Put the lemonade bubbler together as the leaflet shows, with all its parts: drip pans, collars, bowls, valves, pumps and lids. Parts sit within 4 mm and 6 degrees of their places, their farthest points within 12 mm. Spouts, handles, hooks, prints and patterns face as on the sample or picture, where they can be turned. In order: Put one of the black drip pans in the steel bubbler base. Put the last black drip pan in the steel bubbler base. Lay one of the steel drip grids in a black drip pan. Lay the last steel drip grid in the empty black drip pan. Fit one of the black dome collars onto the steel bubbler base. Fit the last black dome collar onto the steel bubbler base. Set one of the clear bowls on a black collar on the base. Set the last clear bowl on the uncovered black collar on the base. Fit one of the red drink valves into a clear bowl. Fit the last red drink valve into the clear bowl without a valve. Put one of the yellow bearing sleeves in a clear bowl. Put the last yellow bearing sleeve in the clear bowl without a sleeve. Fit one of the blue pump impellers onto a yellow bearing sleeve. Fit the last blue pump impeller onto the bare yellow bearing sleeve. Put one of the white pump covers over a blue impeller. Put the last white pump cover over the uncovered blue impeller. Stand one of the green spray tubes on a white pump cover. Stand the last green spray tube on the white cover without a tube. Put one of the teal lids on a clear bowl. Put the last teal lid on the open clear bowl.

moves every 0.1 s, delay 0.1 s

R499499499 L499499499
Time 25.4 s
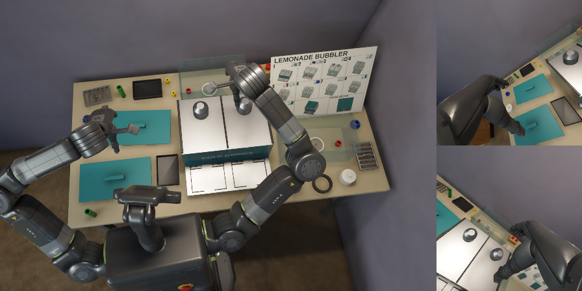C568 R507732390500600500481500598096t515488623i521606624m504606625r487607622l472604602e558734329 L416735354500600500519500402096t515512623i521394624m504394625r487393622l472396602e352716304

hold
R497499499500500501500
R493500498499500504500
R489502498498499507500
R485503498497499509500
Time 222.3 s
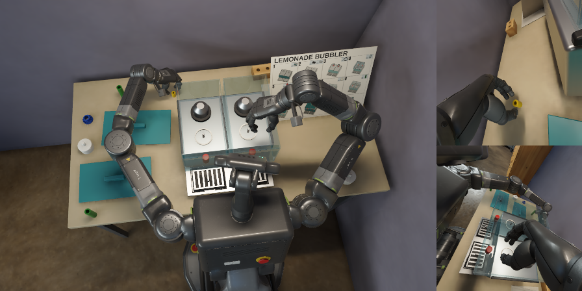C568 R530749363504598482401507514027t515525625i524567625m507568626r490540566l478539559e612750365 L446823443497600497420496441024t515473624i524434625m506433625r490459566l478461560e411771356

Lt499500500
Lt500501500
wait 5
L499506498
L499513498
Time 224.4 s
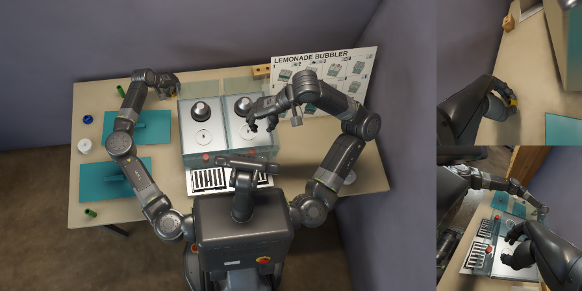C568 R530749363504598482401507514027t515525625i524567625m507568626r490540566l478539559e612750365 L445830443497600498420497441011t515468625i524442626m506441626r491460566l479461560e411775356

Lt501492498i499503499m500501499r499500498l500500499
Lt501492498i499502499m500500499r500500497l501500497
Lr500500497
L500496499m500502499r500500497l501500497
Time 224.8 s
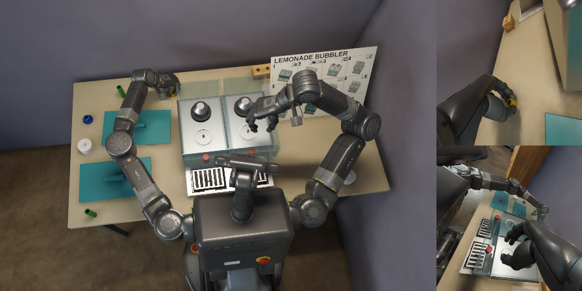C568 R530749363504598482401507514027t515525625i524567625m507568626r490540566l478539559e612750365 L445830443497600497420496441010t515467624i524442626m506441625r490460564l479461557e411775356

L500492499t500495499r500500497
L501486499i500504499l500499498
L501484499r500499498
L500487499
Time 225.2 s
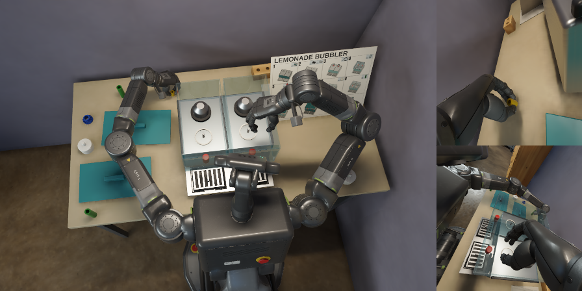C568 R530749363504598482401507514027t515525625i524567625m507568626r490540566l478539559e612750365 L446825443498600498420497441010t515467624i524442626m506441625r490459560l479460555e411773356

L500493499t501494499m500503499l500499499
L500497499r499499499
hold
hold
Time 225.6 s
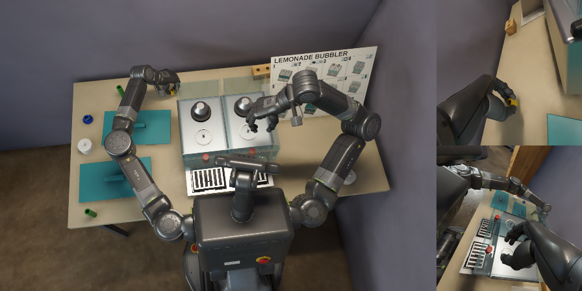C568 R530749363504598482401507514027t515525625i524567625m507568626r490540566l478539559e612750365 L446824443497600497420496441010t515466625i524442626m506441625r490458560l479459554e411773356

R505495500500502500500t500499500i500501501m500501500 L501490497
R512492503501504500500 L503479496501499500500e498487499
R528498509502508500500i500501500 L506464495501498500500
R542508514502513500500 L508452493500498500500
